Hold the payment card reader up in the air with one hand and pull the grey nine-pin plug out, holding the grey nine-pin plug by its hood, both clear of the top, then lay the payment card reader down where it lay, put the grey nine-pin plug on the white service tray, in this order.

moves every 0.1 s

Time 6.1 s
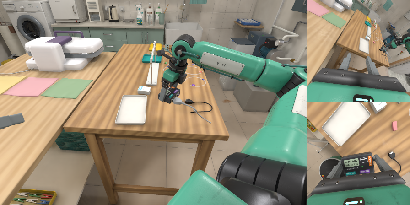C537 R517599397482597514559500580096e610561349 L425564318520548586594466497047e359586213

R491495503501518501500 L538509531502502507500
R491495503501518501500 L538510531502503507500e519503546
R491495504501518502500e491488507 L537510531502503506500e522502545
R492496503501518502500 L538510531502502506500e523500543
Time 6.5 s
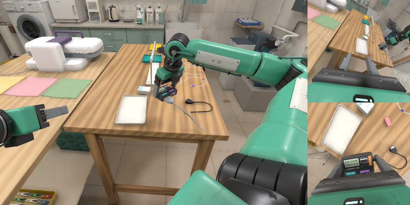C537 R513597400484597520579500562096e607555351 L441568332519548586597476492047e367586233

R492496503500517501500 L539509531502502507500e524499541
R491495503501517501500 L538510531502502507500e526498539
R491495503501518501500 L537510531502502507500e528499537
R491495503501518501500 L538509531503502506500
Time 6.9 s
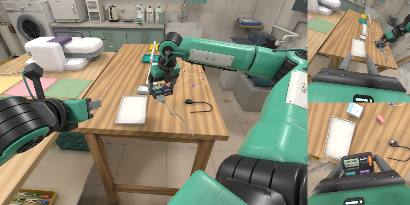C537 R510597401488596524591501542096e602550353 L456572344517547587598485489047e379584250

R492495503501518501500 L538509531503503506500
R492496503501518502500 L538509531502503507500
R492496503501517502500e486490507 L537509531502502507500
R492495503501517501500 L537509531502502506500
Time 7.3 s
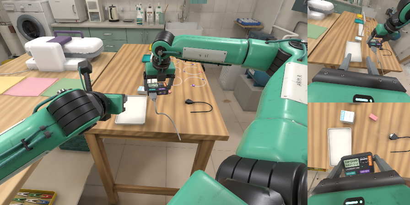C537 R506596403493596528599503516096e597544356 L472577358515546587599495485047e392582264

R492496502500517501500 L536511532502502506500e536499526
R492495502500517501500 L531512535502502505500e536501523
R493496501501515501500 L526514536502502504500
R495496501501511501500 L516514533
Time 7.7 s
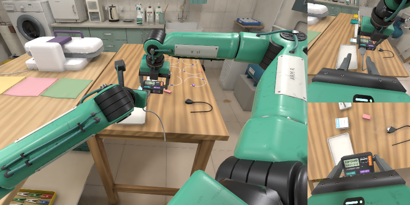C537 R502594405499595530599504489096e591538358 L488583375514545588598504482047e407581273

R497497500500507501500 L508513527
L503509518500500500500
R499497498 L501504510
L499501504
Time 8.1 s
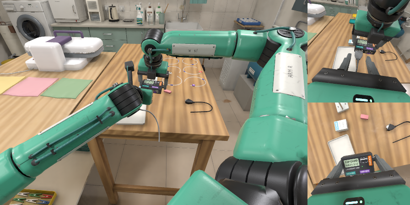C537 R501594405500596530598505482096e590537359 L491588384514545588598505482047e413581276

hold
hold
hold
hold
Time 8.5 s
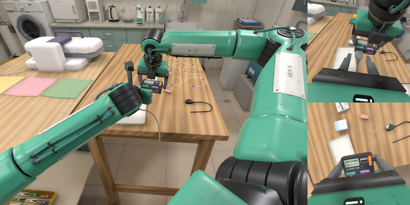C537 R501594405500595530598505483096e590537359 L491588385514545588598505482047e414581276

hold
L500500501501500499500
L501502505501500498500
L502504509501500498500
